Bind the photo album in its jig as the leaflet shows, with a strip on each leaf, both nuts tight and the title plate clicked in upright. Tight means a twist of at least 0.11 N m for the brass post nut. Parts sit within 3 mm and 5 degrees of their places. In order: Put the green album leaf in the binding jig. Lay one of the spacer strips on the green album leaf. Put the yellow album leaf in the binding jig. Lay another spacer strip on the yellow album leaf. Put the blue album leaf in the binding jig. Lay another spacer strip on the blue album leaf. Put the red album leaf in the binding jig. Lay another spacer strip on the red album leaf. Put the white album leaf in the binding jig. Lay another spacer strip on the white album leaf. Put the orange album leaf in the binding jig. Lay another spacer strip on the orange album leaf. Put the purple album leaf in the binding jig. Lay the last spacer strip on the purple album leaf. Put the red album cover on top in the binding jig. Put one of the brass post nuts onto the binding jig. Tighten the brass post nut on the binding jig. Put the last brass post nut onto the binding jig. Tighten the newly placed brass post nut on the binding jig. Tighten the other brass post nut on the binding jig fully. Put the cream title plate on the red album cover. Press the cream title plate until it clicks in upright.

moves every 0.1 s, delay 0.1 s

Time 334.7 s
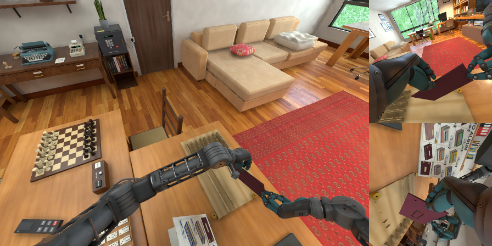C548 R587655291455548575418512444000t516541624i523554625m510554626r490540560e629588191 L570646316535593485421520441008t515465625i524443626m506442625r489457555e450629280

R500500500t503527487m495486492r500501497 Lt500504500i499495499r501502507
Lr500501506
Lr500500504
Rm504488493r500501499 Lr500500503
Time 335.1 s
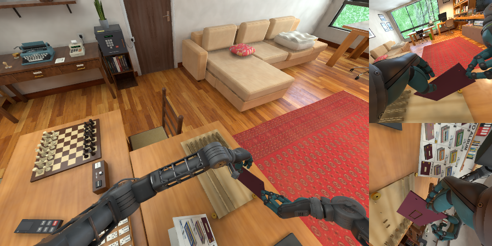C548 R587655291455548575418512444000t516541624i523554626m501552625r490541557e629588191 L570646316535593485421520441021t515471625i524435626m506435625r490460564e450629280

L499498501
L498494501
L495487503
R500499500t499527487r500501499 L491483506500501501500
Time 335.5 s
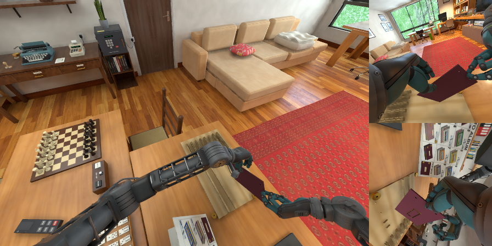C548 R587655291455548575418512444000t518540624i523554626m509553625r490542556e629588191 L570645316535593485421520441021t515471625i524436626m506435625r490459566e450629280

R502497497501500499500 L484481512501501503500e489487516
R504493491502499496500 L478481518502502505500
R507487482504498493500 L472484525504504507500
R511481474506497490500 L468489530504505510500
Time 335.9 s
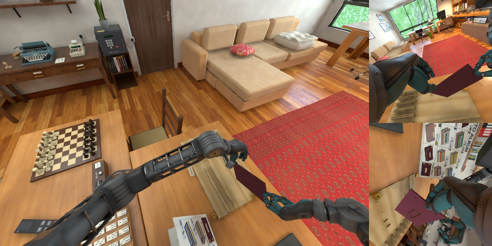C548 R588653289456548576419516443000t518540624i523554626m509553625r490543555e629586189 L562637322530595487419518444021t515471625i524436626m506435625r490459566e446624286

R515478466508497487500 L464492534504505511500
R517477461509496484500 L463492535505505511500
R518479456510495484500 L462492535505505512500
R518482455510495484500 L464493534505505512500
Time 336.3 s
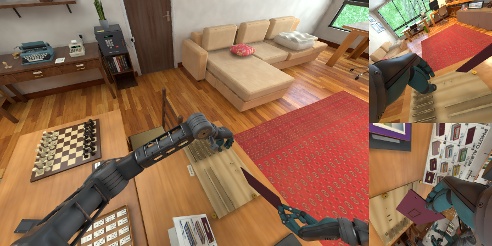C548 R594644274462547580428539443000t518540624i523554626m509553625r490543555e631578171 L547634336514599492413509451021t515471625i524436626m506435625r490459566e440617292

R519486455509496484500 L468494530505505510500
R519489454509496483500 L473495525504504509500
R519493453509495484500e477483448 L481497518502503506500
R520496453509495484500e472486449 L488498511501502504500
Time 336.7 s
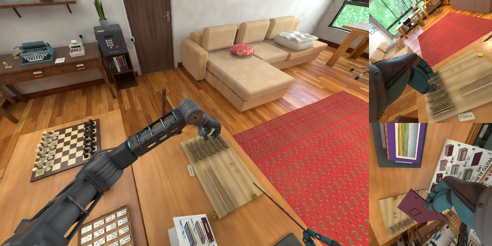C548 R602638255468544584444562446000t518540624i523554626m509553625r490543555e625569149 L533631348500600498410499457021t515471625i524436626m506435625r490459566e436610297

R520500453510495484500 L494499505501501502500
R520503452510496484500t498527487i498487494
R519507452509496484500
R519510453509496483500
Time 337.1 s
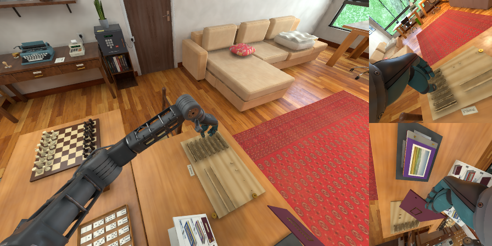C548 R603639236473539588463581453000t518540624i524554625m509553625r490543555e604563129 L524631351498600499409498459021t515471625i524436626m506435625r490459566e428608300

R519514454509495483500i497488495e463495468
R519516454509495484500e464501472
R518520456509496484500t498528487i496490496e465506475
R518524458509496484500e467513478
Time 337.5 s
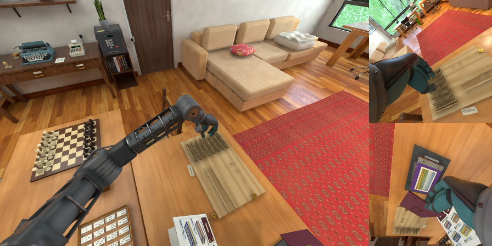C548 R619644216476533591487592463000t517540624i525553625m509553625r490543555e596560115 L531631350498600499409498459021t515471625i524436626m506435625r490459566e435608298

R515527463508496485500e473515483
R512527470507497487500i498488495e484511491
R508525480505498491500e497504498
R506522488502499495500e505502502
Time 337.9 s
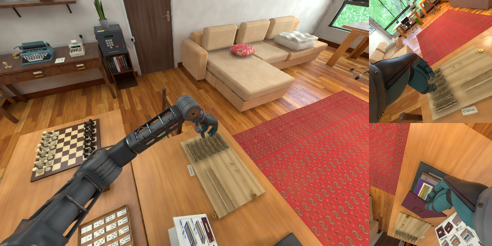C548 R625655202477527594508596474000t517540624i524553625m509553625r490543555e586565108 L531631350498600499409497459021t515471625i524436626m506435625r490459566e435608298

R503515494501499497500i497490496e506502503
R501509498e504502502
Re501503501
R500501501
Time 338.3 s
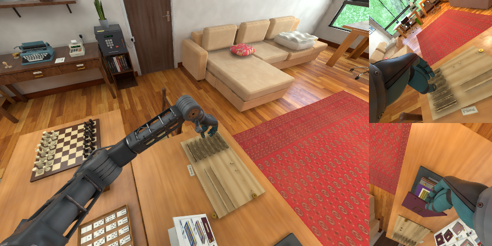C548 R626661200477526594511596476000t516540625i524553625m509553625r490543555e587566109 L531631350498600499409497459021t515471625i524436626m506435625r490459566e435608298

hold
R500500500
hold
hold
R500501500499499501500
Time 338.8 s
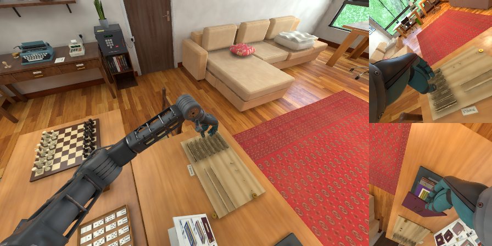C548 R618661201478526594511596476000t516540625i524553625m509553625r490543555e579566109 L524631351498600499409497459021t515471625i524436626m506435625r490459566e428608300

R501504500499497501500
R502508499498495500500t499529486
R501512499496493500500
R501515498495492501500
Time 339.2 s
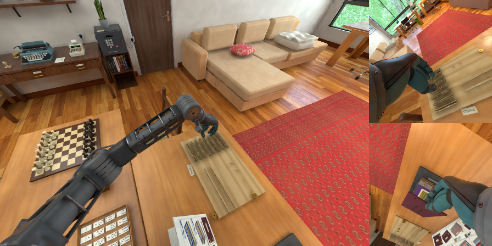C548 R618663200474528592512596474000t516540625i524553625m509553625r490543555e581567110 L524631351498600499409497459021t515471625i524436626m506435625r490459566e428608300

R502515499495492501500
R502515500495493500500
R500515501494496499500 L500500500
R498515502494498498500
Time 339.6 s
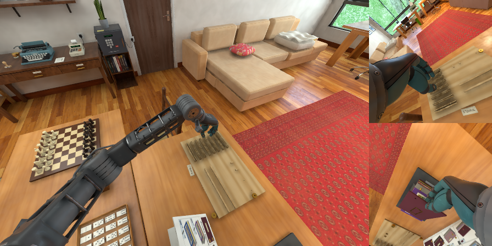C548 R619669199464534587514594469000t517540624i524553625m509553624r490543555e588568115 L525631351498600499409497459021t515471625i524436626m506435625r490459566e428608300

R497515503494499498500
R496515504495499498500
R496513505495500498500m496486493
R499509502
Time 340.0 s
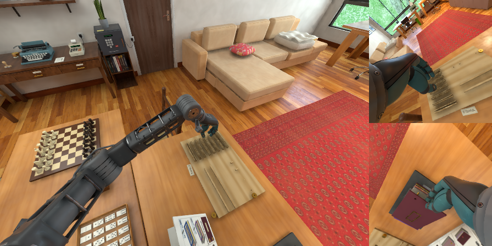C548 R619675200463542583517591462000t516541624i524554626m509554625r490543555e594566120 L524631351498600499409497459021t515471625i524436626m506435625r490459566e428608300

R501505499498500499500
R500503499498500499500t500526488i497488495m496485492
hold
hold
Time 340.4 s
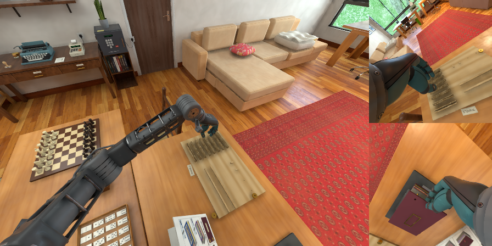C548 R618678200464546581519589458000t516542624i525555626m509555626r490543555e597566122 L524631351498600499409497459021t515471625i524436626m506435625r490459566e428608300

hold
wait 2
R501501500
R501502500500499500500
R501503500
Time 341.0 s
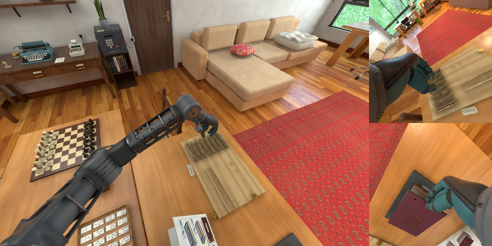C548 R618679200465546581519589458000t516542624i525555626m508555626r490543555e598565122 L525631351498600499409497459021t515471625i524436626m506435625r490459566e428608300

R501503499500499499500
R501504499500499499500
R501504500
R500504500e500504499
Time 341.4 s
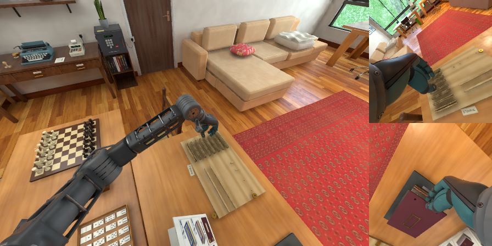C548 R619680200464546581520589458000t516542624i525555626m508555626r490543555e598566123 L524631351498600499409497459021t515471625i524436626m506435625r490459566e428608300

R500504500
R500505500
R500504500t501525488m497484491
R500502500
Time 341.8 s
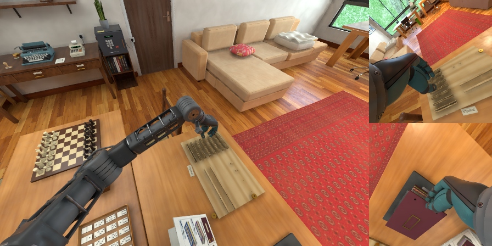C548 R627683199463546581520589459000t516542624i525555626m508555626r490543555e607569122 L531632350498600499409497459021t515471625i524436626m506435625r490459566e435608298

R500500500m499485492 L500500500
Rm504490495
Rm503488493
Rt500525488m497484490
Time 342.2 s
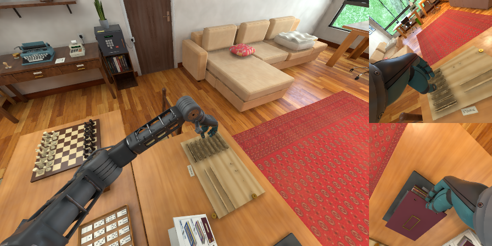C548 R626683199463546581520589459000t516542624i525555626m508555626r490543555e607569122 L531632350498600499409497459021t515471625i524436626m506435625r490459566e435608298

hold
hold
Rt500514494i498492497m497490495
Rt500501500i500499500m499499500
Rt500498500i500502500m500502500
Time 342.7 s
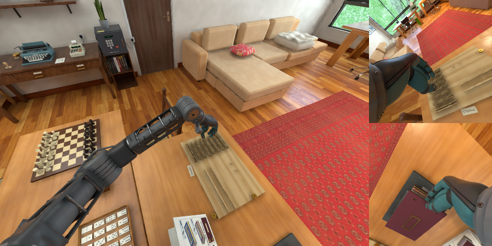C548 R626683199463546581520589459000t517542624i525556626m508555626r490543555e607569123 L531632350498600499409497459021t515471625i524436626m506435625r490459566e435608298

Rt500496500i500504500m501504500
Rt499494500i499506500m500506499r500499502
Rt499493500i499504499r500498506
Rt499496500i499501499m498502499r500497507
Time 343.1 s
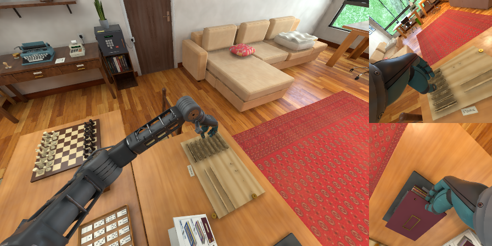C548 R627683199463546581520589458009t516536624i525561626m508561626r490542556e607569123 L531632350498600499409497459021t515471625i524436626m506435625r490459566e435608298

Ri499499499m498499499r500498506
R500500499r500499505
R501500497m500499500
R502500494
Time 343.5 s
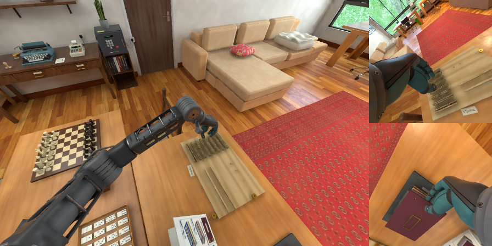C548 R627683199463546580520589458012t516534624i524561625m506561625r490540564e607569123 L531632350498600499409497459021t515471625i524436626m506435625r490459566e435608298

R504500490r500500501
R505497488499500500500
R506492487497500499500
R505486488494500497500
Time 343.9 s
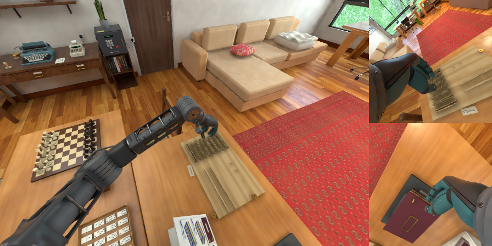C548 R628682195463547580521588458012t516534624i524561625m507561625r490540566e605569121 L531632350498600499409497459021t515471625i524436626m506435625r490459566e435608298

R504478491490500496500
R502473495487500495500
R501474499486500494500
R500479501488500494500
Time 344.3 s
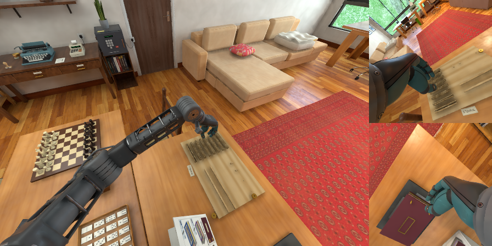C548 R630673191467561571526579444012t516534624i524561625m507561625r490540566e604558121 L531632350498600499409497459021t515471625i524436626m506435625r490459566e435608298

R500486502491500496500
R500492501494500498500
hold
R500499500
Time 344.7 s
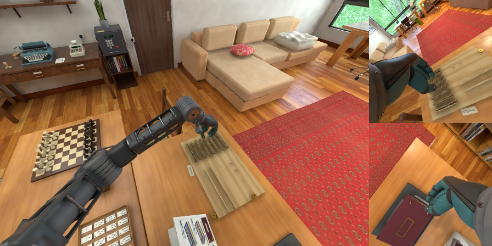C548 R630668191470572563530570435012t516534624i524561625m507561625r490540566e605551124 L531632350498600499409497459021t515471625i524436626m506435625r490459566e435608298

hold
hold
B500500497
B500500487
B500500472
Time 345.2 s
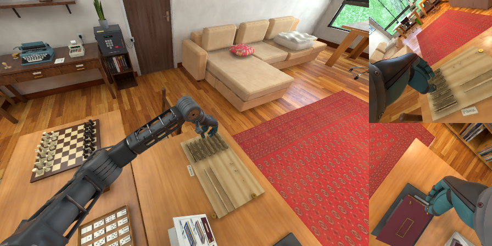C548 R630668191470571563530570435012t516534624i524561625m507561625r490540566e605551124 L532632350498600499409497459021t515471625i524436626m506435625r490459566e435608298

B500500456
B500500443
B500500433
B500500428
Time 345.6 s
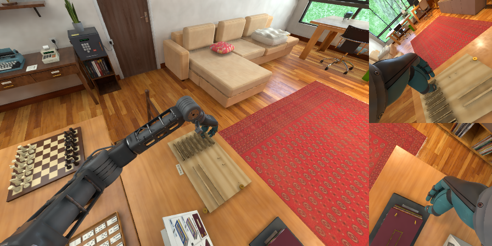C548 R628669187472571564529570435012t516534624i524561625m507561625r490540566e602552123 L533633348498600499408497461021t515471625i524436626m506435625r490459566e433609297

B500501427
B500501430
B500500436
B500499445
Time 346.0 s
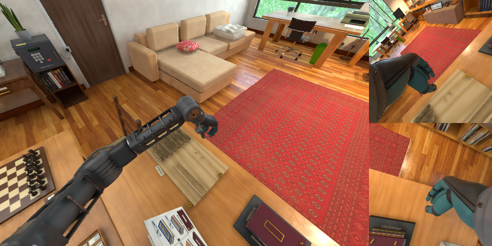C548 R627669189471571564529570435012t516534624i524561625m507561625r490540566e602552125 L532633350497600499408497461021t515471625i524436626m506435625r490459566e432609299

B500500458
B500500474
B500500490
hold
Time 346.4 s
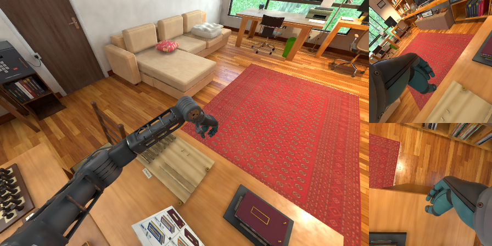C549 R626675194470571563530570435012t516534624i524561625m507561625r490540566e601557127 L528639353497600499409497459021t515471625i524436626m506435625r490459566e431615300

hold
hold
hold
hold
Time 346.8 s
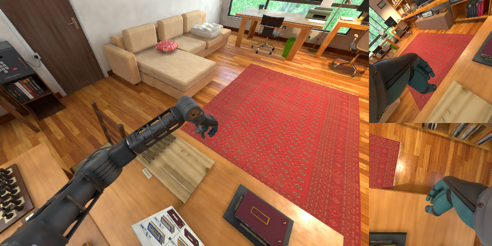C549 R626675194470571563530570435012t516534624i524561625m507561625r490540566e601557127 L527639353498600499409497458021t515471625i524436626m506435625r490459566e431615300

hold
R497499505500498499500t499492500i500508500m500508500
R493498511500496498500t499488500i500511500m500511500
R486497523499493496500
R480497532498491495500t500494500
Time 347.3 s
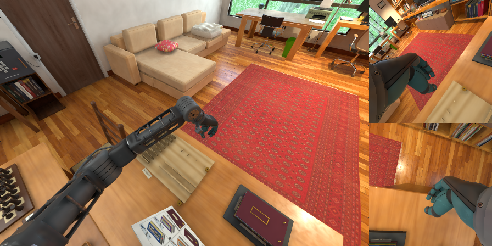C549 R625674196469572562533570436024t515528624i524567625m507567625r490540566e602557127 L527639353498600499409497458021t515471625i524436626m506435625r490459566e431615300

R474496541498488494500
R471495546498486493500e519518517
R469496549497485492500
R469497550498484491500
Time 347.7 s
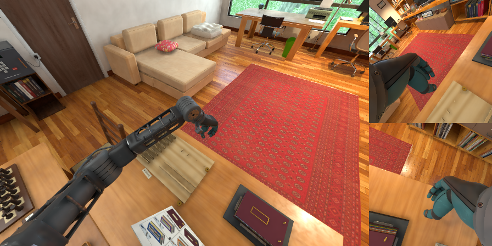C549 R615673212466576555549564441035t515522624i524572625m507572625r490540566e608561133 L527639353498600499409497458021t515471625i524436626m506435625r490459566e431615300

R469498550498484492500
R469499549498485492500
R469500550497485492500
R468501550497485492500
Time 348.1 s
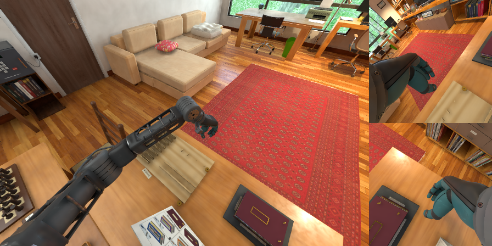C549 R602672232464583544569555453035t515522624i524572625m507572625r490540566e619572148 L527639353498600499409497458021t515471625i524436626m506435625r490459566e431615300

R468501550498485492500
R468502548498485492500
R468502548498485492500
R468503549498485492500e498529566
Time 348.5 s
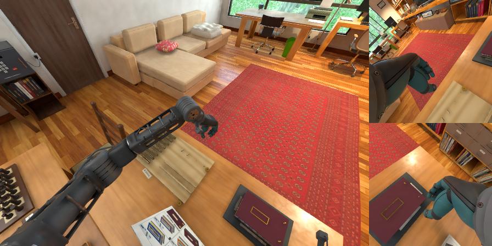C549 R589673251466588533584544468035t515522624i524572625m507572625r490540566e626588172 L527639353498600499409497458021t515471625i524436626m506435625r490459566e431615300

R468503549498484492500e492524567
R469504549497484491500
R468506547497485492500
R468506548498485492500
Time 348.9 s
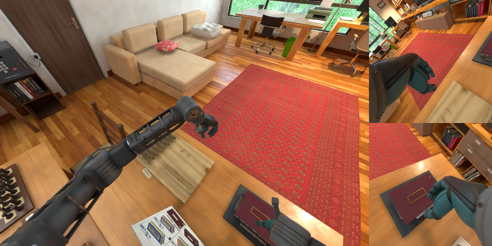C549 R576675271471593522594533487035t515522624i524572625m507572625r490540566e623599199 L527638353498600499409497458021t515471625i524436626m506435625r490459566e431615300

R468506547498485492500
R468507548498485492500
R468508548498485492500
R469508547498484492500
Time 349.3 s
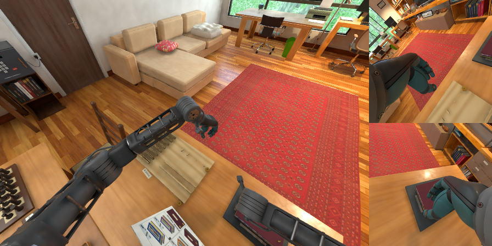C549 R563677291478597513597522507035t515522624i524572625m507572625r490540566e612605223 L527639353498600499409497458021t515471625i524436626m506435625r490459566e431615300

R469508547498484492500
R469510547498485491500
R468511547498485491500
R468511545498485492500
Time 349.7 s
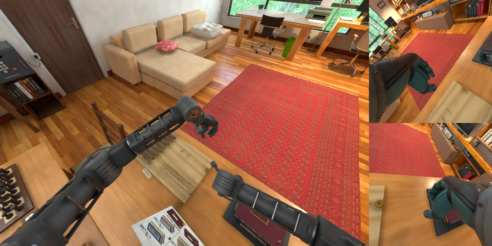C549 R550682311488599505595511528035t515522624i524572625m507572625r490540566e595607242 L527639353498600499409497458021t515471625i524436626m506435625r490459566e431615300

R472510541499486493500
R477510535499488494500
R484507525500492496500
R490505515500495498500
